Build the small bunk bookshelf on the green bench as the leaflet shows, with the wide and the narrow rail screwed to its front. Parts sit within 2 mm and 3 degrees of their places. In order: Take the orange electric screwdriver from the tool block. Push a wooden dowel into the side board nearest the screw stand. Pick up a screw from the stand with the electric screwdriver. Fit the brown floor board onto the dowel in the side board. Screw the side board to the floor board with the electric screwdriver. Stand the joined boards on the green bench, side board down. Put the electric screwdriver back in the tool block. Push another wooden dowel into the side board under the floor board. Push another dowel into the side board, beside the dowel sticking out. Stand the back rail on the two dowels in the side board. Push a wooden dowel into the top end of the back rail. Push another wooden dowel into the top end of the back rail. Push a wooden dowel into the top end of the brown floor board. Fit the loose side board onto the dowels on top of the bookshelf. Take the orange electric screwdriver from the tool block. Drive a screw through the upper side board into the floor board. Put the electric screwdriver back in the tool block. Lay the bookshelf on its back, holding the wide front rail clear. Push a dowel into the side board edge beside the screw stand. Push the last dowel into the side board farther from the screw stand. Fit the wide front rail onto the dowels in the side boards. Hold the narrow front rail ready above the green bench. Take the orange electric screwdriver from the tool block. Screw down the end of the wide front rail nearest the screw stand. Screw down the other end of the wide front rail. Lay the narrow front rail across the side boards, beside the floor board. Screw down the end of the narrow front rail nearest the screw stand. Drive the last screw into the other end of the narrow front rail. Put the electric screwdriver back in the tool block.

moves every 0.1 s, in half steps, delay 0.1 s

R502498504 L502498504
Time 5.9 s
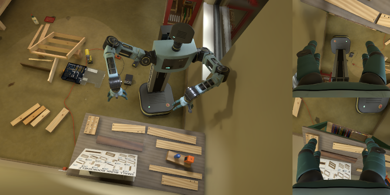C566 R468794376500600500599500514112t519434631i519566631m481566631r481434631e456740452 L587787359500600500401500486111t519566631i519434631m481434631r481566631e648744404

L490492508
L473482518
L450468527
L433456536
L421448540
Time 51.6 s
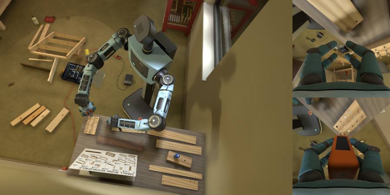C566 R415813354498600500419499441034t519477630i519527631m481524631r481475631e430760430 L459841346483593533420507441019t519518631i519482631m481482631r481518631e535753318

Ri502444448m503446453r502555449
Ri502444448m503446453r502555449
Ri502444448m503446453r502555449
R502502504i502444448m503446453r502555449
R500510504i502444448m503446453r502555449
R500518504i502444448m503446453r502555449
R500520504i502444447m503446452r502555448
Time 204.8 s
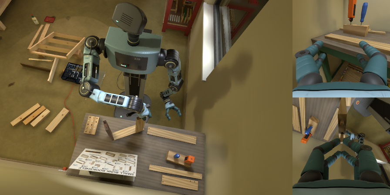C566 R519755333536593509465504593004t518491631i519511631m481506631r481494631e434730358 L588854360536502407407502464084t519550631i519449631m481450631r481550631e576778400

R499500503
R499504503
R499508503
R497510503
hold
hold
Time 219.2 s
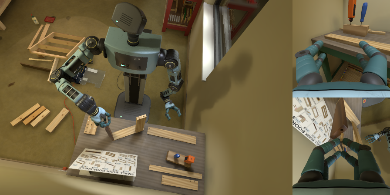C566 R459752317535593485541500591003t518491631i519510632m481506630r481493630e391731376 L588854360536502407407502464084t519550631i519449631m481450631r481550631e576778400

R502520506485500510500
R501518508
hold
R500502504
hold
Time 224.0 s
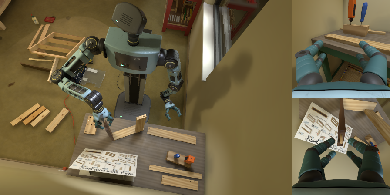C566 R456757316515593466592500540031t518477631i519524631m481523631r481477631e391734377 L588854360536502407407502464084t519550631i519449631m481450631r481550631e576778400

R496568512536506515500
R496576512541500516500
R497578514541500516500
R496572512534500514500e530502479
R498562512523500510500e518496486
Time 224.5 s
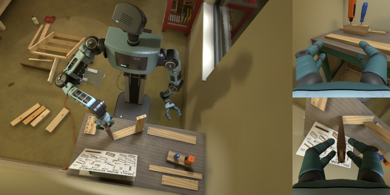C566 R455773318504600492593499536031t518477631i519524631m481523631r481477631e399736372 L588854360536502407407502464084t519550631i519449631m481450631r481550631e576778400

R497550508e506494493
R498542505e503506501
R497538503e502510504
R499540503500500500500
R498542501
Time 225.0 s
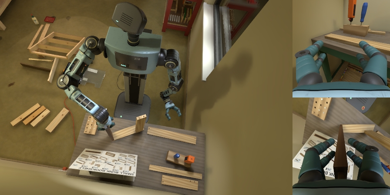C566 R455782320500600500593500536031t518477631i519524631m481523631r481477631e400737371 L588854360536501407407502464084t519550631i519449631m481450631r481550631e575778400

R498536501
hold
hold
hold
hold
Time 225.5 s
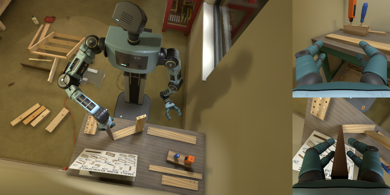C566 R455784320501600500593499536031t518477631i519524631m481523631r481477631e400737372 L588854361536501407407502464084t519550631i519449631m481450631r481550631e575778401

R496502502 L497490488502498510500
R496474502 L494480479502496521500
R497438499493500499500 L494470468502494532500
R500404496485500495500 L492462464503492540500
R504388498475500491500 L492456464502490542500
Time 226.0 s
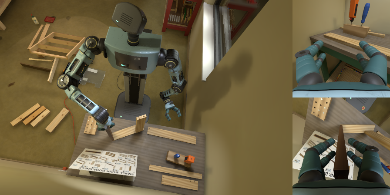C566 R455778319501600498593500536031t518477631i519524631m481523631r481477631e398734371 L587851356538508408408491461084t519550631i519449631m481450631r481550631e585772393

R504386500469500487500 L490454465501488545500
R501392497464500486500 L489454463501488545500
R501400493464500486500 L489456461501486545500
R501414491469500487500 L488458460500486543500
R501430493473500487500 L488458460500484543500
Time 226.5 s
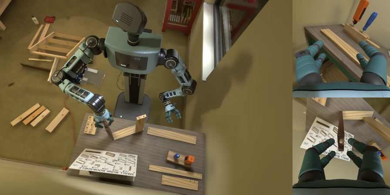C566 R456755317510596475593500536031t518477631i519524631m481523631r481477631e393728374 L586842348542523412421462452084t519550631i519449631m481450631r481550631e598761387

R501456497482498492500 L491458461500482543500
L491456461499480541500
R499492503 L491458463499480541500
L491458461499480541500
L491458461499478541500
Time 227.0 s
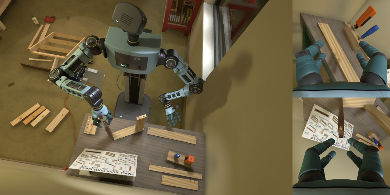C566 R456747316514593465593500537031t518477631i519524631m481523631r481477631e391727375 L584833340544538419444441442084t519550631i519449631m481450631r481550631e606751385

L489458461499476539500
L489458461501474539500
L489458461500474537500
L491458461500472537500
L491456461500472537500
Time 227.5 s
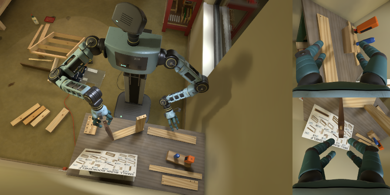C566 R456747316514593465593500537031t518477631i519524631m481523631r481477631e391727375 L582825331546551427475429434084t519550631i519450631m481450631r481550631e610743383

L491456461500470537500
L491456461499470535500
L491458461498468533500
L491458461500468532500
L491458461500466532500
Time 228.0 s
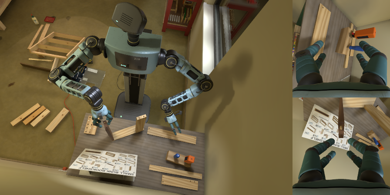C566 R456747316514593465593500537031t518477631i519524631m481523631r481477631e391727375 L580816322546564438510427432084t519550631i519450631m481450631r481550631e612737382

L491456461500466532500
L491456461499464530500
L491458463501464528500
L489458461501462528500
L489458461502462525500
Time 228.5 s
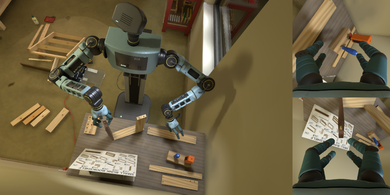C566 R456747316514593465593500537031t518477631i519524631m481523631r481477631e391727375 L577807313544575452547435441084t519550631i519450631m481450631r481550631e611735379

L491458461502462525500e486498471
L491458461501462523500e485496469
L493462466500466522500
L493468473500470517500
L493480483500480511500
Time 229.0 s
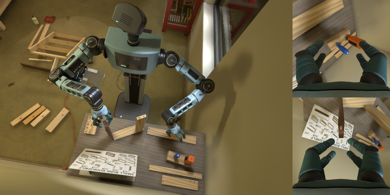C566 R456747316514593465593500537031t518477631i519524631m481523631r481477631e391727375 L576799305542583463570444455084t519550631i519450631m481450631r481550631e609734373

L497488493
hold
L499498503500500500500
hold
hold
B499502497
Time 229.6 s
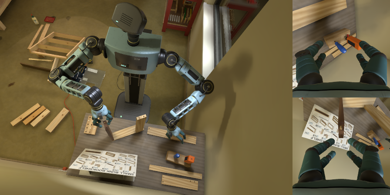C566 R456747316514593465593500537031t518477631i519524631m481523631r481477631e391727375 L575797304542584466574447459084t519550631i519450631m481450631r481550631e608734372

B497507490
B494514478
B490522466
B487529455
B485536446
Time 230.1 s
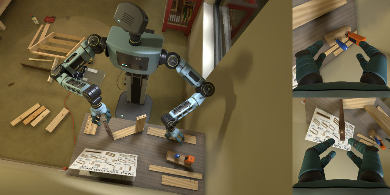C566 R454748321511593464596499529031t518477631i519524631m481523631r481477631e395727388 L572797300539584463571447453084t519550631i519450631m481450631r481550631e611734365

B483541438
B481545431
B480549425
B480552422
B479552421
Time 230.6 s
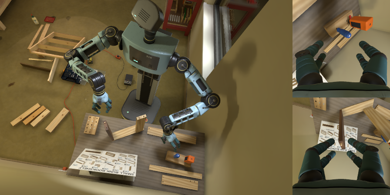C566 R453747340502593463600500505031t518477631i519524631m481523631r481477631e413727420 L562797290529584455557447437084t519550631i519450631m481450631r481550631e615734342

B479552421
B480550423
B481548427
B482544433
B484539440
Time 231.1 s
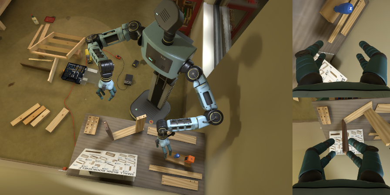C566 R458747360491593464597500477031t518477631i519524631m481523631r481477631e440727448 L548797282515584449537447424084t519550631i519450631m481450631r481550631e613734317

B486533449
B489527459
B491519470
B495512482
B498504493
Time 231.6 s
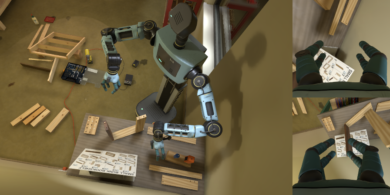C566 R462747370486593466592500462031t518477631i519524631m481523631r481477631e456727459 L539798279506585447525447419084t519550631i519450631m481450631r481550631e610734305

hold
hold
L502498504
hold
hold
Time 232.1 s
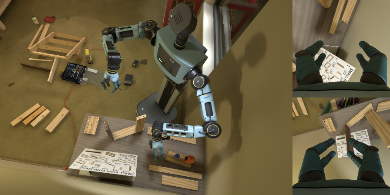C566 R461748371486593466592500461031t518477631i519524631m481523631r481477631e456727459 L538797279506584447524447419084t519550631i519450631m481450631r481550631e610734305

hold
hold
hold
hold
R502506504e499508498 L502506504e497508499
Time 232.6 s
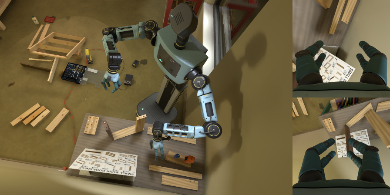C566 R462748371486593466592500461031t518477631i519524631m481523631r481477631e456727459 L539798279506584447524447419084t519550631i519450631m481450631r481550631e610734305

R502516504e499518498 L503516503e498520501
R502532504e499532498 L503530501e498534501
R501544502e500544500 L501544502e496546502
R501558502e501554502 L499556503e496554500
R501562502e500558500 L499562503e496558500
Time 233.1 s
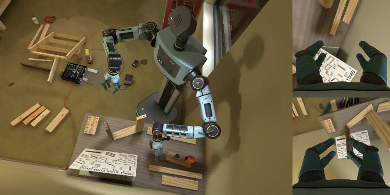C566 R462754371486593466592500461031t518477631i519524631m481523631r481477631e456734459 L539804279506584447524447419084t519550631i519450631m481450631r481550631e610741305

R502560504e500558500 L501560502e496558500
R502558504e500558500 L501558502e498558501
R502552504e499554498 L503552503e498556501
R502554504e501556497 L502552504e498556501
R502550504e501552497 L501550502e498554501
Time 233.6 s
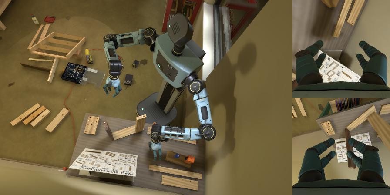C566 R462768371486593466592500461031t518477631i519524631m481523631r481477631e456746459 L539818279506584447524447419084t519550631i519450631m481450631r481550631e610753305

R501548502e501550497 L501546502e497550499
R501548502e499548498 L501546502e497550499
R501552502e499552498 L501550502e497554499
R502554504e499556498 L501554502e498558501
R502554504e501556497 L501554502e498558501
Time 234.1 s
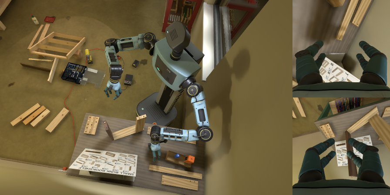C566 R462778371486593466592500461031t518477631i519524631m481523631r481477631e456757459 L539828279506584447524447419084t519550631i519450631m481450631r481550631e610765305

R502550504e501554497 L502550504e498554501
R501548502e499550498 L502548504e497550499
R501548502e499550498 L502548504e497552499
R501544502e498550496 L501542502e499552498
R501534502e500542496 L501532502e500544500
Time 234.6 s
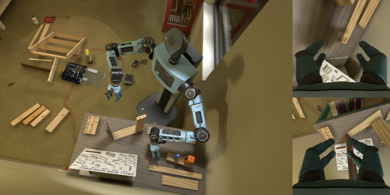C566 R462790371486593466592500461031t518477631i519524631m481523631r481477631e456769459 L539840279506584447524447419084t519550631i519450631m481450631r481550631e610776305

L501518502e500528500
R502506504
hold
hold
hold
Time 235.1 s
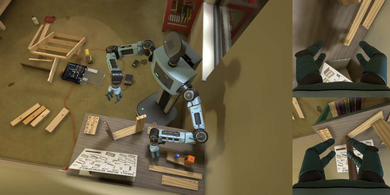C566 R462792371486593466592500461031t518477631i519524631m481523631r481477631e456772459 L539842279506584447524447419084t519550631i519450631m481450631r481550631e610779305

L508500477507506497500t500496501i500501500m500502500r500497500
L515498451517512495500t500494501i500504500m500505500r500495500
L529496421528520495500t500494500r500495500
R503500501 L541496404535524495500i500504500m500505500r500495500
L556494393537526496500i500504500m500504500
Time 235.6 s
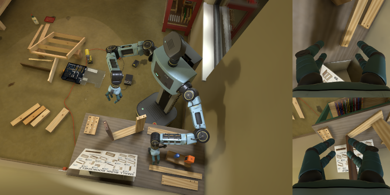C566 R462792371486593466592500461031t518477631i519524631m481523631r481477631e456772459 L542842271505590456516456412075t519544631i519453631m481454631r481546631e613775305

L565494389537528496500t500499500i500501500m500501500
L576492389536530498500t500493500i500510500m500510500r500489500
L584496393536530498500t500499500i500502500m500501500r500499500
L589500395535530501500t500502500r500502500
L589510406533528502500
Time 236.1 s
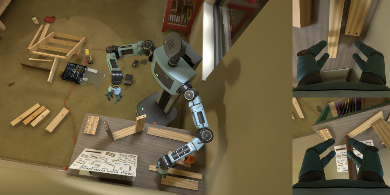C566 R462792371486593466592500461031t518477631i519524631m481523631r481477631e456772459 L556842247501599483496483402065t519540631i519459631m481459631r481539631e613773304

L567534432522522502500
L538556461513514499500
L516548485
hold
L501508502
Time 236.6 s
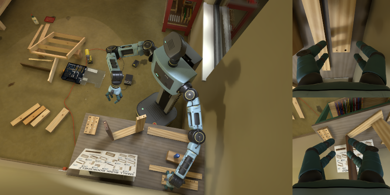C566 R462792371486593466592500461031t518477631i519524631m481523631r481477631e456772459 L567850235499600498484497401070t519543631i519457631m481457631r481543631e601778303

hold
hold
L500498504
hold
hold
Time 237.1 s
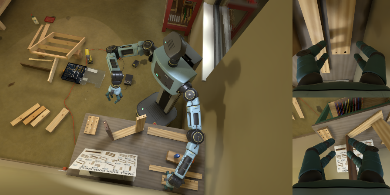C566 R462792371486593466592500461031t518477631i519524631m481523631r481477631e456772459 L567851235500600497484497401070t519543631i519457631m481457631r481543631e601778303

hold
L500514500
L501532497499500503500
L499538498
L500532500
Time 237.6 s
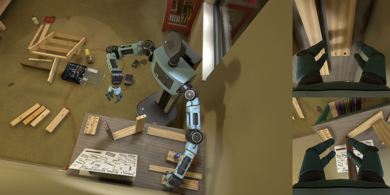C566 R462792371486593466592500461031t518477631i519524631m481523631r481477631e456772459 L567855234499600497484497401070t519543631i519457631m481457631r481543631e598780304

L500526504
L502522504
L502520504
L502518504
L500512504
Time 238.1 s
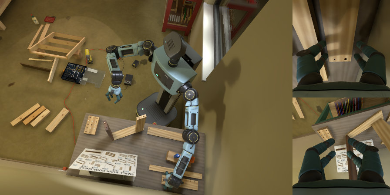C566 R462792371486593466592500461031t518477631i519524631m481523631r481477631e456772459 L567860234499600497484496401070t519543631i519457631m481457631r481543631e594782304

L502506504499500498500
L502500504
hold
hold
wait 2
L500496504
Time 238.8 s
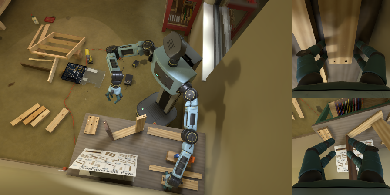C566 R462792371486593466592500461031t518477631i519524631m481523631r481477631e456772459 L567861234499600496484496401070t519543631i519457631m481457631r481543631e593782305

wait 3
Lt500495500i500504500m500505500r500495500
hold
Lt500495500i500504500m500505500r500495500
Lt500495500i500505500m500505500r500495500
Lt500495500m500500499r500499500
Lt500491499i500514498m500514498r500486498
Lt500473493i500542487m500542487r500458487
Lt500458483i500561467m500560467r500441467
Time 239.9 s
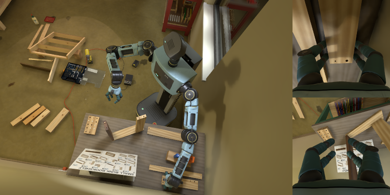C566 R462792371486593466592500461031t518477631i519524631m481523631r481477631e456772459 L567861234499600496484496401059t519536631i519461631m481462631r481537631e593782305

Lt500455478i500563459m500563459r500438459
Lt500456479
Lt500457480i500563459r500439460
hold
hold
R498494505496490502500 L502466506
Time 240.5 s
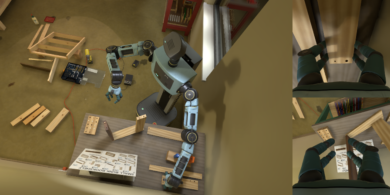C566 R462792371486593466592500461031t518477631i519524631m481523631r481477631e456772459 L567861234499600497484496401056t519534630i519462631m481463631r481535631e593782305

R497490508495480504500 L499434507
R496486510492468507500 L486402512500500504500
R496482510490462508500 L465386521500500506500e549456493
R494480511489458509500 L446382531500502511500e540456492
R491480510487456510500 L431386539501502513500
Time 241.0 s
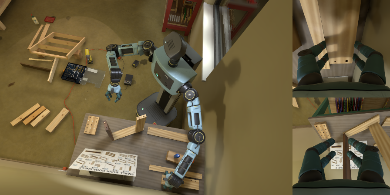C566 R461789372490590458598503482031t518477631i519524631m481523631r481477631e456772464 L562843236496600496484495401056t519534630i519462631m481463631r481535631e604775303

R491480510486456512500 L426390545502502514500
R494480511486458512500 L425390550502502514500
R494480511486458514500 L429390555501502513500
R494480511484458515500 L432392560501502513500
R494480511484460515500 L433392564501500513500
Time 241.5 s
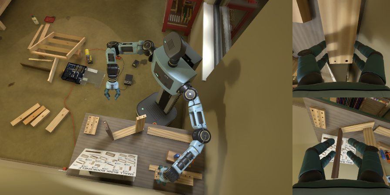C566 R459785373498584446598514517031t518477631i519524631m481523631r481477631e457772471 L545818248485599496483494402056t519534630i519462631m481463631r481535631e609769303

R494482511483460516500 L435394568503498514500
R494482511483460518500 L440394570510490513500
R491480510482460518500 L443398573519482514500
R493480509482462518500 L448402573525474514500
R493480509482462518500 L451408572529470514500
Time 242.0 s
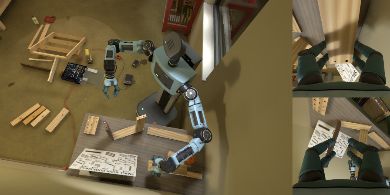C566 R458781374504577437588528539031t518477631i519524631m481523631r481477631e458773478 L533799261476597502492500400056t519534630i519462631m481463631r481535631e608766302

R494480511480464521500 L456412572532468511500e474486495
R494482511480464521500 L459416575534468510500e474486495
R494480511479464522500 L462418578535468507500e474486495
R494482511479464523500 L465420579535468505500e474486495
R493480509479466523500 L468422580536468503500
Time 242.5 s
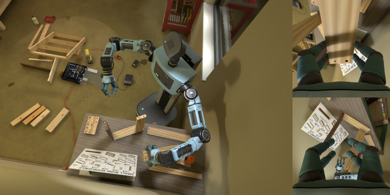C566 R457776376512568427566549556031t518477631i519524631m481523631r481477631e460774483 L524780279466592519518526405056t519534630i519462631m481463631r481535631e604763301

R493480509477466524500 L470426581538468502500
R495482509477468524500 L473430582539470499500
R495482509476468525500 L475432581538470498500
R495482509476470525500 L477434583539470495500
R493480509476470527500 L480438584538470493500
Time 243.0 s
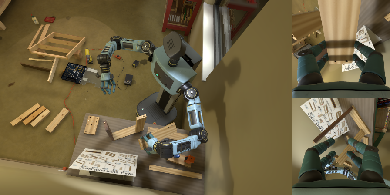C566 R455773377518559421544567560031t518477631i519524631m481523631r481477631e461775487 L519767294461586533537547420056t519534630i519462631m481463631r481535631e599761301

R493480509475472528500 L482440583539472491500
R495480509475472528500 L484446582539474489500
R495480509473472528500 L486448581540474488500
R495482509473474528500 L487452581540474486500
R495482509473474528500 L491456579539474484500
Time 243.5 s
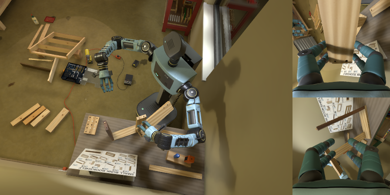C566 R454768379524547415516584551031t518477631i519524631m481523631r481477631e463778490 L515756312460578547556562445056t519534630i519462631m481463631r481535631e595760300

R495482509473476528500 L493460578538474482500
R495480509471476529500 L492464577537474481500e491492499
R495480509471478529500 L494466576539476478500
R495480509471480529500 L494468582536478477500
R495482509472480531500 L496470592533478476500
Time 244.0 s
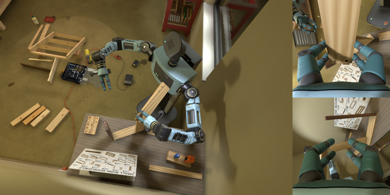C566 R452764380530535411489594533031t518477631i519524631m481523631r481477631e465782490 L513748328461571559573563474056t519534630i519462631m481463631r481535631e593759300

R497482508470482532500 L499472610526482474500
R497482508470482532500 L500476623517488474500
R495482509469484530500 L503484620511494474500
R495482509469484530500 L503492602505496476500
R494480507467486531500 L504498568
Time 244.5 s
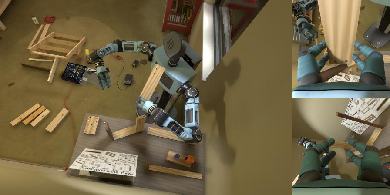C566 R451760382535522409464593509031t518477631i519524631m481523631r481477631e466787488 L513745352468571563586550488056t519534630i519462631m481463631r481535631e586756301

R496480506467488531500
R496480506467488531500
R498482505467488531500
R496482506467490531500
R496482506467492531500 L503498501502500499500
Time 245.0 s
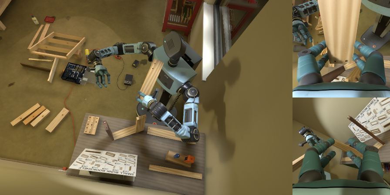C566 R449756383540509409444581483031t518477631i519524631m481523631r481477631e468792484 L514745356470571563587547488056t519534630i519462631m481463631r481535631e585755301

R496484506470494527500
R498486505475494523500
R500490504483496516500 L503498501
hold
hold
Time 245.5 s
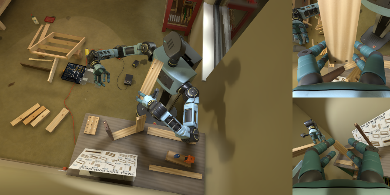C566 R449753384542500409433567468031t518477631i519524631m481523631r481477631e468796480 L513745356470571564588547489056t519534630i519462631m481463631r481535631e585755301

R503498501
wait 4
R504498498 L504500498
hold
Lt499457481i501563459m501563459r501440460
hold
hold
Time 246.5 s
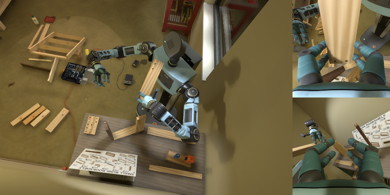C566 R449753383542500409433567468031t518477631i519524631m481523631r481477631e468796480 L514745355470571564588547488056t518534630i519462631m481463631r481535631e585755301

R503496503 L503494501e500494500
R503488503e500486500 L503486501e502484499
R503472501e498472501 L503472501e502470499
R503458501e497460499 L504458500e500458500
R503444501e496448495 L504444500e496448502
R503434501e496442495 L504434500e494442500
